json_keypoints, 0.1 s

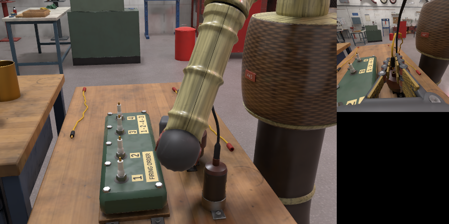R 507 162 168, -39 -91 -16, -92 39 1, 12. Base. Camera 803 908 512, -30 -87 -39, -95 32 0
{"arm": {"points": [553.5, 271.1, 187.7, 521.1, 156.1, 168.2, 492.2, 168.5, 168.4]}, "base": [0.0, 0.0, 0.000]}

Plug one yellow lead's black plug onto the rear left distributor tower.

{"arm": {"points": [553.6, 271.3, 187.9, 515.9, 158.6, 168.4, 497.5, 166.5, 168.5]}, "base": [0.1, 0.0, 0.000]}
